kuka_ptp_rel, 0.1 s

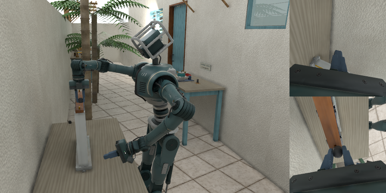R joints 104 -2 -89 58 -78 98 151, 511 51 462, -1 0 -100, -100 0 1, 26. L joints 28 88 -85 120 -70 -38 50, 400 346 231, 91 -24 -34, 33 -9 94, 0. Torso joints 497. Base. Camera 496 1452 865, -25 -93 -27, -96 26 0

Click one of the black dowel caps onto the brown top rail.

R: PTP_REL {A1 0.06, A2 -1.65, A3 -0.05, A4 -2.62, A5 -0.08, A6 0.20, A7 -0.96}
R: GRIP(0.0)
L: PTP_REL {A1 0.00, A2 -0.01, A3 0.00, A4 -0.05, A5 -0.07, A6 0.02, A7 0.09}
